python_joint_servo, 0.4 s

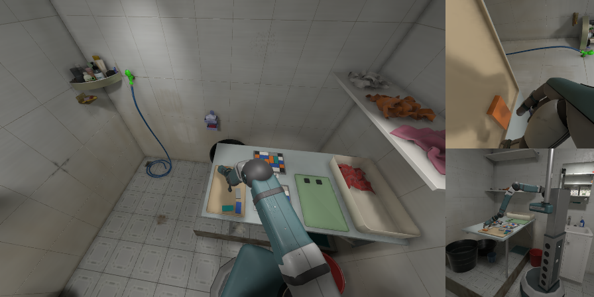R joints -47 74 84 -32 -57, 535 486 906, 69 0 -73, 1 100 1, 28, tips 15 17 124, 15 77 125, 6 44 74. Torso joints 840. Base. Camera 8 213 1790, 58 34 -74, 50 -86 0
arm.servo_j([-0.827, 1.290, 1.459, -0.563, -0.996])
arm.gripper.move(0.028)
arm.move_thumb(0.015, 0.017, 0.124)
arm.move_index(0.015, 0.077, 0.125)
arm.move_middle(0.006, 0.044, 0.074)
torso.move(0.840)
base.move(0.000, 0.000, 0.000)

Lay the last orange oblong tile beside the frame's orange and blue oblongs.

arm.servo_j([-0.848, 1.345, 1.396, -0.605, -1.045])
arm.move_middle(0.006, 0.044, 0.075)
